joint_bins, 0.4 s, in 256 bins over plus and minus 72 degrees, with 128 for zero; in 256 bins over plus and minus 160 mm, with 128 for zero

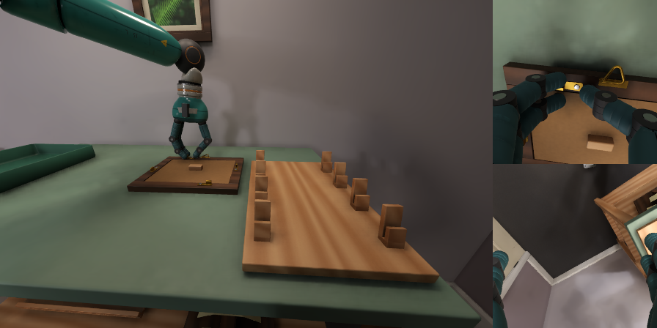R joints 5 116 58 134 -46 97 165, 263 -262 1077, 1 0 -100, 16 99 1, 126, tips 0 -75 146, 12 74 147, -12 74 147. L joints 95 78 -82 90 -85 81 -34, 519 365 830, -9 6 -99, 39 -91 -9, 12, tips 0 13 143, 12 -16 147, -12 -16 147. Torso joints 415. Base. Head 25 23. Camera 183 38 982, 84 39 -39, 42 -91 0

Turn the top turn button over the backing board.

128 128 128 128 128 128 128 255 128 128 128 128 128 128 128 128 128 129 128 126 126 134 126 173 36 128 129 129 128 128 128 128 128 128 128 128 128 128 128 128
